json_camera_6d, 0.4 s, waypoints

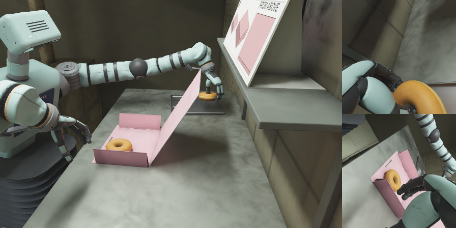R -240 89 643, 33 87 37, 19 -45 87, 68, tips 12 -1 104, 18 80 105, 3 79 105. L 186 -73 1098, 0 90 43, -67 -32 67, 27, tips 13 -16 105, 18 -59 105, 4 -54 106. Base. Camera 1327, 0 -90 -43
{"right": {"position": [-0.240, 0.089, 0.643], "rotation": [-0.923, 0.222, 0.315, 0.191, -0.446, 0.874], "gripper": 0.068, "thumb": [0.012, -0.001, 0.104], "index": [0.018, 0.080, 0.105], "middle": [0.003, 0.079, 0.105]}, "left": {"position": [0.186, -0.073, 1.098], "rotation": [-0.739, 0.290, -0.608, -0.674, -0.321, 0.665], "gripper": 0.027, "thumb": [0.013, -0.016, 0.105], "index": [0.018, -0.059, 0.105], "middle": [0.004, -0.054, 0.106]}, "base": [0.000, 0.000, 0.000]}

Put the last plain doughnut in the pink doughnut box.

{"right": {"position": [-0.240, 0.090, 0.643], "rotation": [-0.923, 0.222, 0.314, 0.191, -0.446, 0.875], "gripper": 0.067, "thumb": [0.013, -0.001, 0.105], "index": [0.018, 0.080, 0.105], "middle": [0.003, 0.079, 0.105]}, "left": {"position": [0.187, -0.088, 1.090], "rotation": [-0.745, 0.284, -0.603, -0.667, -0.325, 0.671], "gripper": 0.008, "thumb": [0.013, -0.029, 0.102], "index": [0.018, -0.051, 0.104], "middle": [0.004, -0.052, 0.105]}, "base": [0.000, 0.000, 0.000]}
